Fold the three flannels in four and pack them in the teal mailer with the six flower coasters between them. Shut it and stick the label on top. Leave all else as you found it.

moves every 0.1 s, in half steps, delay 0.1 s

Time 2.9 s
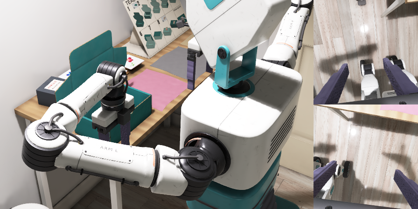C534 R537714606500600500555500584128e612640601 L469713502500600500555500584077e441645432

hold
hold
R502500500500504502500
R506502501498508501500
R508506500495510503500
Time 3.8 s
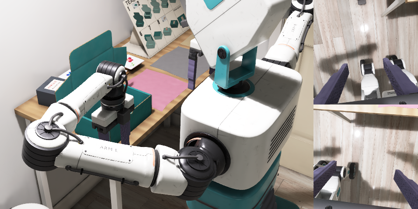C534 R539716606496600495563506577128e616646601 L469713502500600500555500584077e440645432

R499518485487518505500e516546502
R492520480486516507500
R484520472484516507500e507566506
R478520464482514506500e494568509
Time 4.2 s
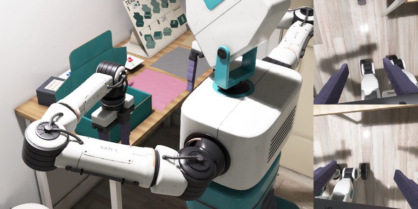C534 R539719603490599486572517567128e620658602 L469713502500600500555500584077e441645432

R469520458480510506500e485570511
R460518452480506506500e473568512
R451512446483502504500e460566515
R448508439485498503500e445564516
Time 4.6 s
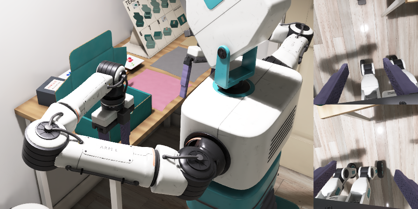C534 R532723593484595473576529558128e617673604 L469713502500600500555500584077e440645432

R443500436487494501500e432556517
R442494433492490500500e424544517
R444490434496488499500e418532516
R448486433499486498500e412518515
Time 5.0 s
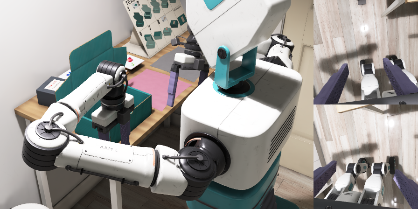C534 R519724578485592464573535559128e597687608 L469713502500600500555500584077e441645432

R451484435503486497500e409506512
R456482441507484496500e408492509
R464480444511484496500e412480506
R470480452515486497500e418472501
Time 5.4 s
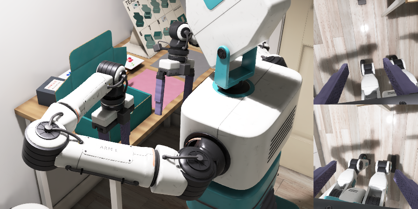C534 R510721565492593465568531567128e581687610 L469713502500600500555500584077e441645433

R475482457517486496500e422468498
R479482464519488496500e424466493
R482484473521490499500e434462491
R486486480521490499500e443458489
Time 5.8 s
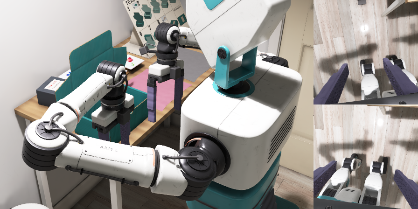C534 R504716556498597478561519577128e563680609 L469713502500600500555500584077e441645432

R491488486519492498500e450460486
R493490488516494500500e463462489
R494492492515496499500e468468488
R495492497512498501500e476478490
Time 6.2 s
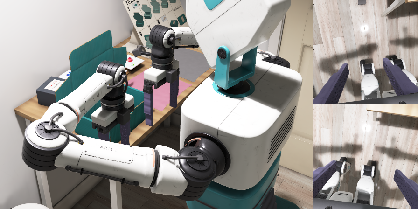C534 R501714552500600494556505583128e551669606 L469713502500600500555500584077e441645432

R497494497508498500500e485484494
R499496498504498499500
hold
hold
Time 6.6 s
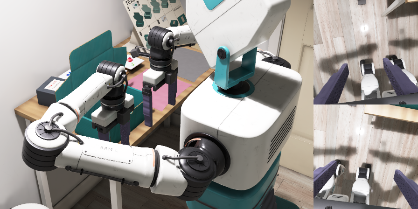C534 R501712551500600500555500584128e548667605 L469713502500600500555500584077e441645432

hold
hold
B500500496
B500500488
B500500479
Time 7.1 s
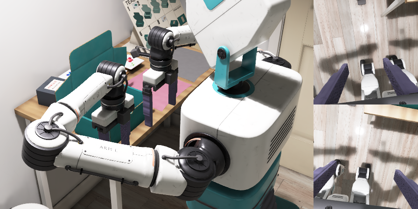C534 R501712552500600500555500583128e549667605 L469713503500600500555500583077e440645433

B500500471
B500500463
R501500502 L501500502 B500500455
B500500448
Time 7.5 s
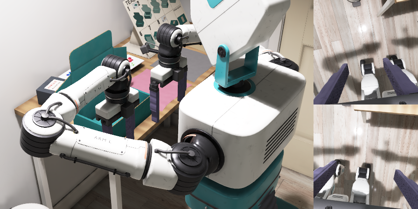C534 R509712557500600500563500577128e559667606 L472713512500600500563500577077e437645443

B500500442
B500500437
B500500432
B500500427
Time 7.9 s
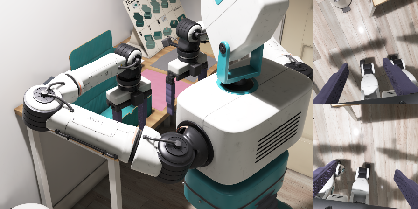C534 R527712566500600500578500562128e589667602 L481713529500600500578500563077e432645472

B500500423
B500500421
B500500419
B500500418
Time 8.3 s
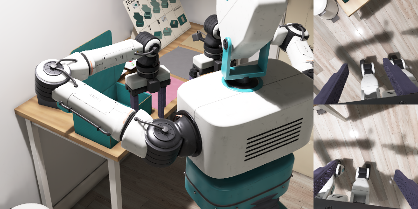C534 R546713571500600500589500545128e610667595 L493713544500600500589500545077e433645494

B500500418
B500500420
B500500422
B500500424
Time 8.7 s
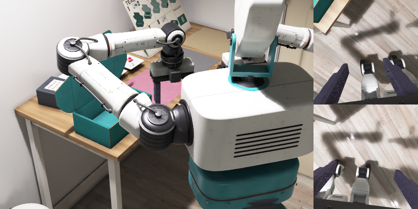C534 R569713571500600500598500521128e638667578 L512713558500600500598500521077e441645525

B500500428
B500500432
B500500437
B500500444
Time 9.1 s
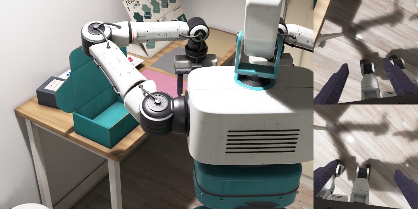C534 R591712566500600500600500497128e662667553 L532713567500600500600500497077e458645554

B500500451
B500500457
B500500464
B500500473
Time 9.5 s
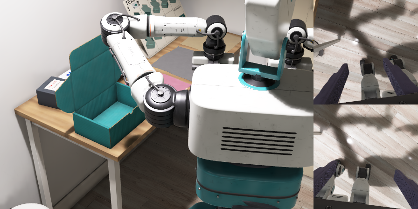C534 R602712561500600500599500485128e670667542 L544713570500600500599500485077e467645565

R498500500 L498500500 B500500482
B500500490
R498500501 B501500497
B506500500
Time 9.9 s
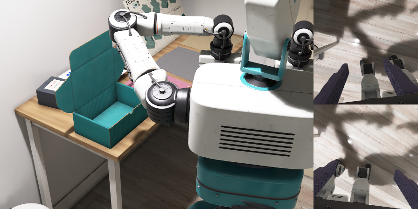C534 R605712559500600500598500480128e673667535 L548713570500600500598500480077e473645570

L500500502 B513500500
B521500500
R501502502500500500500 B529500500
B536500500
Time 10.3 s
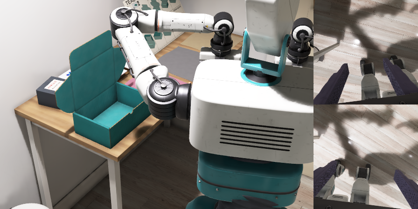C534 R607712567500600500598500481128e675667544 L549712579500600500598500480077e474645579

B541500500
B547500500
B553500499
B557500499
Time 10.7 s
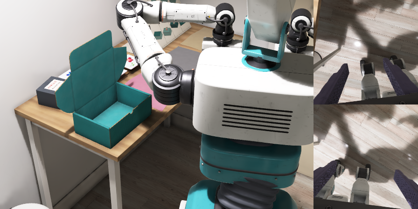C534 R610712584500600500598500480128e677667557 L553712595500600500598500480077e477645593

B561500500
B565500500
B568500500
B569500500
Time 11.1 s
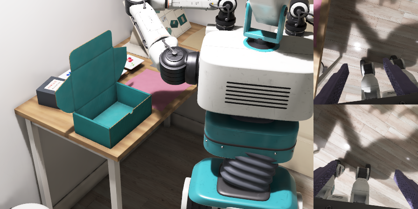C534 R616712611500600500598500480128e683667584 L558712623500600500598500480077e482645619

B570500500
B571500499
B571500499
B570500500
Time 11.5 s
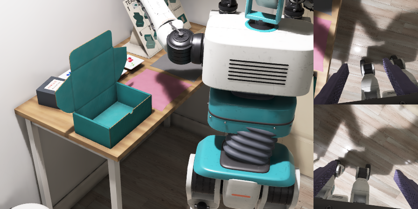C534 R623713645500600500598500480128e691667621 L565713657500600500598500480077e490645657

B567500500
B564500500
B561500500
B557500500
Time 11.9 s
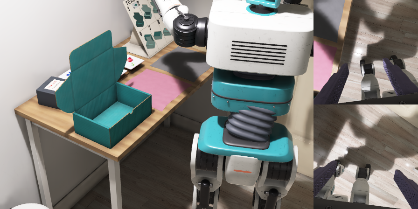C534 R628713670500600500598500480128e695667643 L570713682500600500598500480077e494645679

B552500500
B547500500
B541500500
B534500500
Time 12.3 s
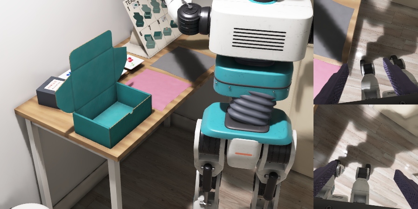C534 R632713692500600500598500480128e700667666 L575713704500600500598500480077e499645702

B528500500
B521500499
B513500499
B506500500
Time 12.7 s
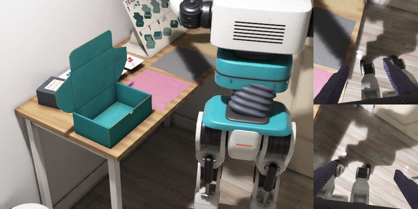C534 R635713704500600499598500480128e702667679 L577713716500600500598500480077e502645716

B501500504
B499500510
B500500519
B500500527
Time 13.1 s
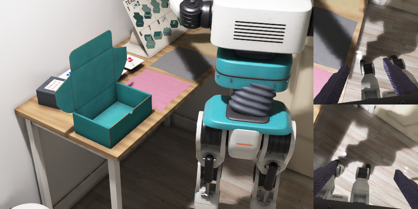C534 R632713705500600500599500483128e701667683 L575713715500600500599500483077e499645713

L498500501 B500500535
R498500500 B500500543
B501500550
B501500556
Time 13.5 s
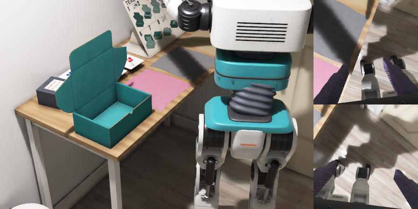C534 R623713709500600500600500494128e695667692 L565712713500600500600500494077e492645705

R500500502 B500500562
L499500498 B500500568
L499500498 B500500572
R498500500 B500500576
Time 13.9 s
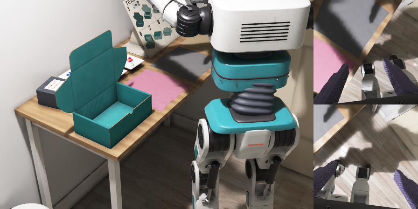C534 R606713715500600500599500513128e680667712 L547713707500600500599500513077e478645686

B500500579
B500500580
B500500581
B500500581
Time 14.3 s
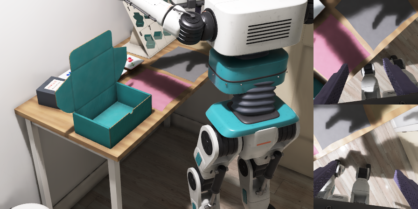C534 R583713716500600500593500537128e656667731 L528713695500600500593500537077e466645658

B500500581
B500500579
B500500576
B500500573
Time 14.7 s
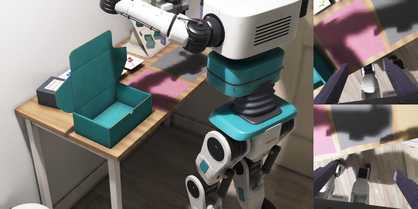C534 R558713712500600500580500560128e620667746 L511713676500600500580500560077e461645619

B500500569
B500500564
B500500558
B500500552
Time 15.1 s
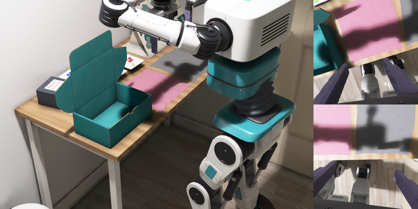C534 R541713704500600500566500575128e595667750 L502713660500600500566500575077e464645594

R502500500 B500500545
B500500537
B500500529
L501500502 B500500521
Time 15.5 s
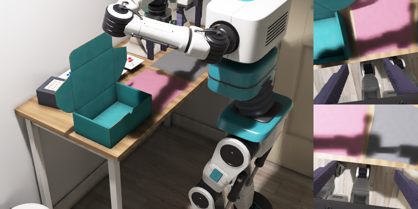C534 R532713698500600500557500582128e580667751 L498713649500600500557500582077e469645580

B500500513
R501500502
hold
hold
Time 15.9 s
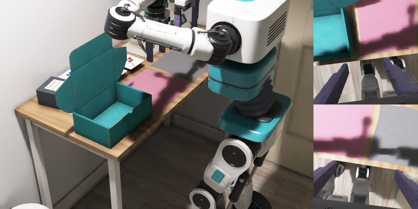C534 R530713697500600500555500584128e577667750 L498713648500600500555500584077e470645578

hold
R500502500500500500492 L500502500500500500496
R501518496e503496503 L502518499
R502536492500500500478e505494503 L507536497500500500490
R503550488e504508501 L507552497e497510503
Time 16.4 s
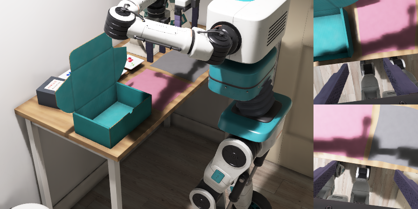C534 R530714696500600500555500584128e578667751 L498714648500600500555500583077e469646578

R503562486500500500474e500524500 L509562498500500500493e492528506
R504572484 L511570498e490542508
R504578482500500500482 L511578496500500500492e493540513
R505580481 L511582496e493538511
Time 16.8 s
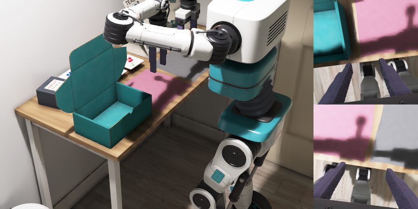C534 R531727694500600500555500583090e578671751 L500727647500600500555500584060e468652580

R504582482500500502484 L513582497502500500493e494540509
R504582482 L513582497e495542511
R504578482500500500487 L511580496500500500493
R504574484 L509574496
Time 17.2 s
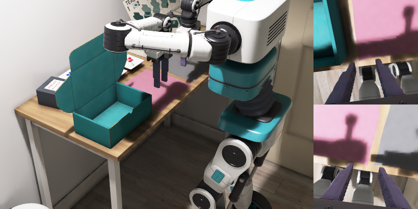C534 R532746690500600500555500583056e578681749 L503745646500600500555500584045e467660582

R503566486500500502491 L509566496500500500497
R503554488 L509554498
R502542490 L506542499
R501524494 L502522499
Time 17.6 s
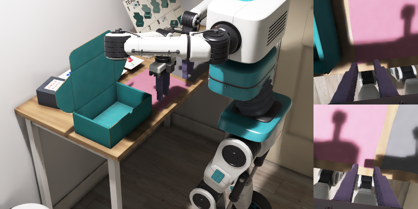C534 R533760687500600500555500583033e577688747 L505760645500600500555500584035e467669585

L500506498
L500500500
hold
R500502500 L500502500
R500512500 L498512500
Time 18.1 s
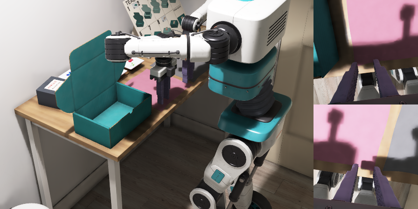C534 R533763686500600500555500583033e577690746 L505763645500600500555500584035e467671586

R500526500500498498500 L496524499
R498532500 L494532499
R498528500 L494530499
R500516502 L496518499
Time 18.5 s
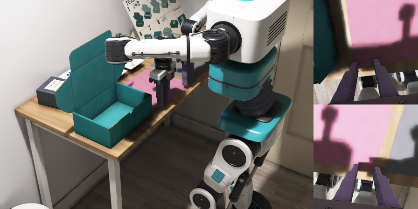C534 R533769686501600500554499584033e577693745 L504769645500600500555500584035e467674586

R500506500
hold
R500500500
hold
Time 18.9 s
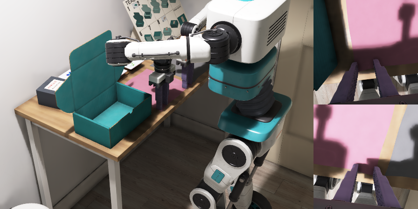C534 R533770686501600500554500584033e577693745 L504770645500600500555500584035e467675586

R500502500 L500502500
R500504500
R500506500 L500504500
R500506500
R500506500 L500502500
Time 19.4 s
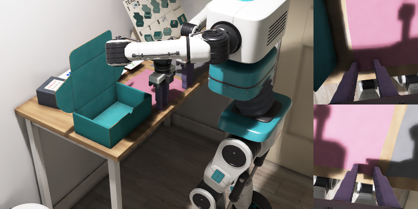C534 R533771686501600500554500584033e577693745 L504771645500600500555500584035e467675586

R500506500 L500502500
L500504500
R500506500500500500496 L500504500500500500495
L500502502
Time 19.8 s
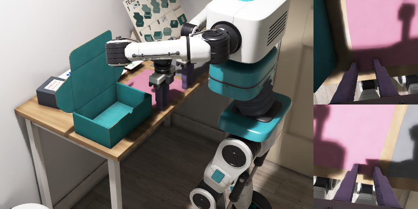C534 R532771686500600500554500584033e577694745 L504771645500600500555500584035e467675586

R500506498500500500490 L501502502500500500490
R499506498500500500490 L501504502
R499504498500500498496 L501504502500500500496
R499504498 L501504502
